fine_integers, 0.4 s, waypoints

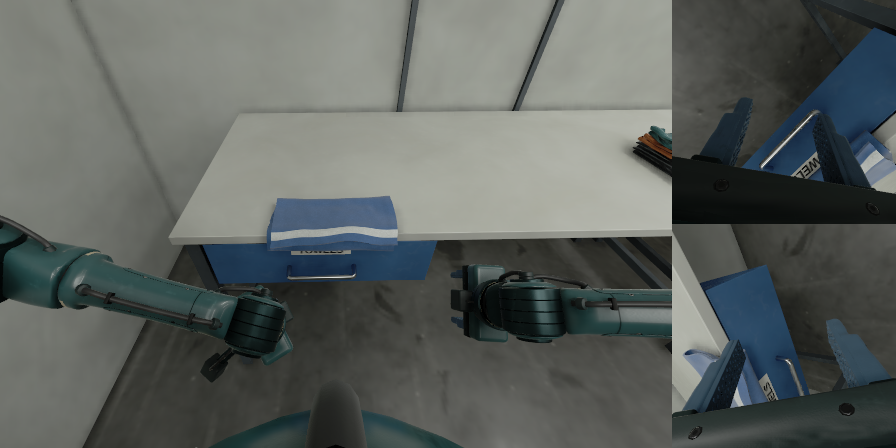R 432 -231 861, 61 0 -79, -79 6 -61, 72. L 400 127 823, 49 14 -86, 72 50 49, 54. Base. Head 0 42. Camera 113 0 1333, 74 0 -67, 0 -100 0
43184,-23074,86086,-17840,18887,-6095,7164,40019,12697,82287,13116,23756,5255,5361,0,0,0,-1,7313

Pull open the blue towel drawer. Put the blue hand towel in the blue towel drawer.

47305,-20655,83618,-16261,17043,-8094,7161,44279,12177,78847,13630,21398,6855,5361,19,1,0,-1,7288
